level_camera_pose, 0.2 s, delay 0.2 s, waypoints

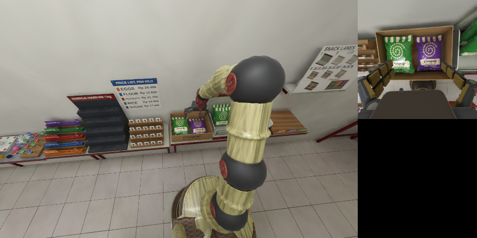R 122 727 572, -8 98 18, 99 6 9, 132. Base. Head -6 53. Camera 1790, 0 80 60, 100 0 0
R531682393492598518599506509132 B500500500 E500500

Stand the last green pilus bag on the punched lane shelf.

R503689399500600501600500510131
